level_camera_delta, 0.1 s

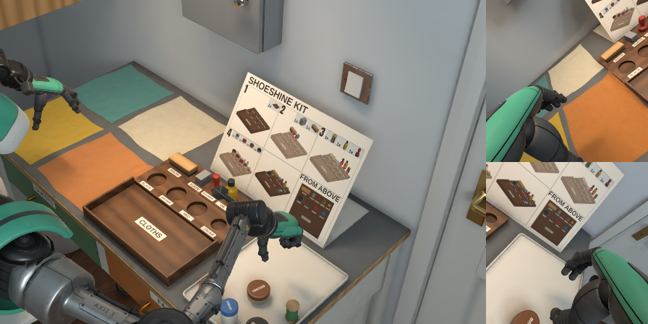R 80 1040 932, 1 100 1, 73 -2 68, 52, tips 15 13 125, 24 80 125, 6 81 126, -10 40 66, -21 39 60. L -481 959 1312, 0 100 0, -74 0 -67, 96, tips 15 12 123, 21 -106 124, 4 -106 125, -13 -107 122, -28 -104 102. Base. Camera 1172, 0 65 76, 100 -1 0

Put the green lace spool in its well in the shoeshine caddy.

R515502460500501500501t500500500i500500500m500500500l500500500
